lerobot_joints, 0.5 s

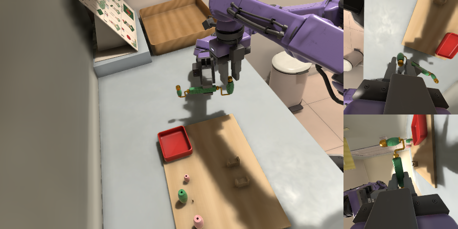R joints 72 35 107 86 -7 -54 23, 540 52 109, -8 100 -2, 0 -2 -100, 19. L joints 136 20 65 88 99 106 -37, 475 49 146, 1 1 -100, 88 48 1, 26. Torso joints 593. Base. Camera 476 623 604, 23 -67 -71, -97 -15 -18
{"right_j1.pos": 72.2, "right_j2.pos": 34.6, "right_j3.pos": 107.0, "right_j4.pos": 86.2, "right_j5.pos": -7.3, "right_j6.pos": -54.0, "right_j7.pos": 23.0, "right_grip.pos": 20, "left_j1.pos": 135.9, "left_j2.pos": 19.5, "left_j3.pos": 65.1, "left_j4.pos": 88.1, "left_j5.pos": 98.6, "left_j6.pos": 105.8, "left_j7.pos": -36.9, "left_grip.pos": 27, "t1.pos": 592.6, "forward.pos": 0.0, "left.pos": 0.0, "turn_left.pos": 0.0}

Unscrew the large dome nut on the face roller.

{"right_j1.pos": 72.2, "right_j2.pos": 34.6, "right_j3.pos": 107.1, "right_j4.pos": 86.3, "right_j5.pos": -7.2, "right_j6.pos": -54.0, "right_j7.pos": 22.9, "right_grip.pos": 0, "left_j1.pos": 133.8, "left_j2.pos": 20.4, "left_j3.pos": 67.8, "left_j4.pos": 87.9, "left_j5.pos": 95.5, "left_j6.pos": 107.8, "left_j7.pos": -109.1, "left_grip.pos": 27, "t1.pos": 592.6, "forward.pos": 0.2, "left.pos": 0.0, "turn_left.pos": 0.0}
